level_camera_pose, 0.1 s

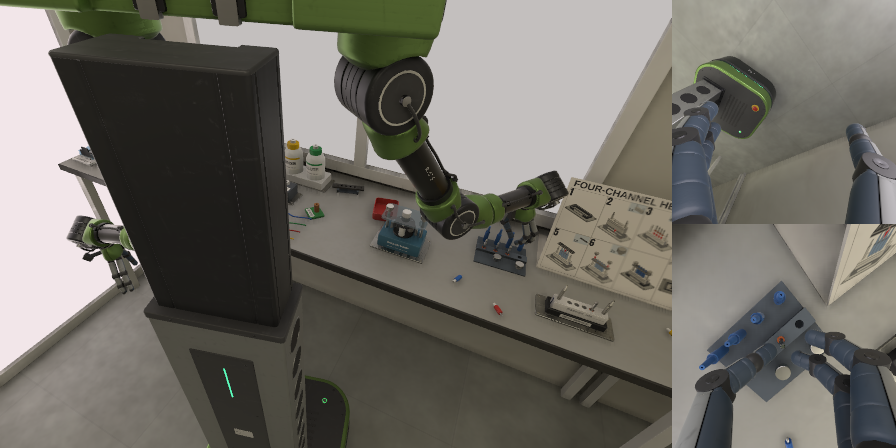R 604 727 865, 23 97 0, 50 -11 -86, 21, tips 0 -16 145, 12 30 146, -12 14 146. L -657 899 821, 23 97 -8, -30 15 94, 126, tips 0 75 145, 12 -74 147, -12 -74 147. Base. Camera 1663, 2 63 78, 100 -4 0
R651682466523597500550489414021t500500500i500500500m500500500 L336725455523597492470515594126t500500500i500500500m500500500 B500500500

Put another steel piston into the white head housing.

R651687466523597500550488414021t500500499m500500499
